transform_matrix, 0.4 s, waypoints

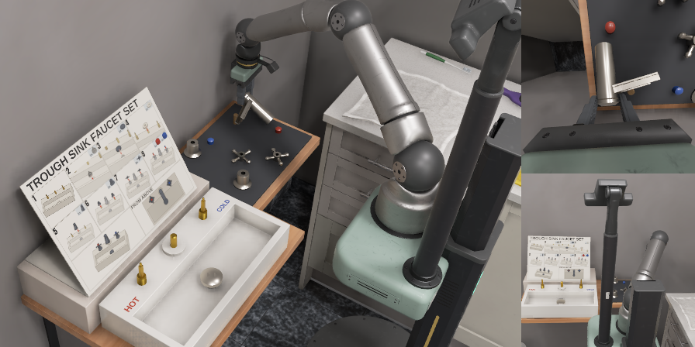R 635 -222 76, 0 -1 -100, -5 100 -1, 39. Camera -207 1254 1382, 33 -64 -69, -85 -52 7
matrix: -0.999 -0.052 -0.003 0.635 -0.052 0.999 -0.006 -0.222 0.003 -0.006 -1.000 0.076; gripper: 0.039

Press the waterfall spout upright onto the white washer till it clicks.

matrix: -0.999 -0.052 -0.003 0.635 -0.052 0.999 -0.005 -0.223 0.003 -0.005 -1.000 0.127; gripper: 0.036
